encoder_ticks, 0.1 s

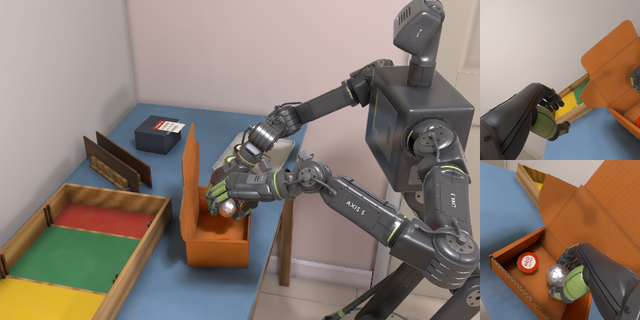R joints 61 9 -64 94 28 -93 59, 524 38 118, -1 0 -100, 99 12 -1, 45, tips 15 16 124, 21 75 125, 4 76 126, -13 71 122, -27 72 109. L joints 61 74 -49 119 58 -46 34, 534 276 279, 45 -15 -88, -84 27 -48, 32, tips 15 -23 124, 21 -71 125, 4 -71 125, -12 -71 122, -27 -73 109. Torso joints 477. Base. Camera 581 1248 996, -7 -85 -52, -100 8 -1
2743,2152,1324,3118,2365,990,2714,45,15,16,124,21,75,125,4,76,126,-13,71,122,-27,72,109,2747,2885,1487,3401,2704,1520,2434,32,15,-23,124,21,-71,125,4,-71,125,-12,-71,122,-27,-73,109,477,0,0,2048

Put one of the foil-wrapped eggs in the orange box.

2696,2154,1291,3077,2320,1068,2725,30,15,24,124,20,70,124,4,72,124,-12,71,122,-27,72,109,2748,2884,1487,3401,2704,1518,2434,33,15,-23,124,21,-71,125,4,-72,125,-12,-72,122,-27,-73,109,476,0,0,2048
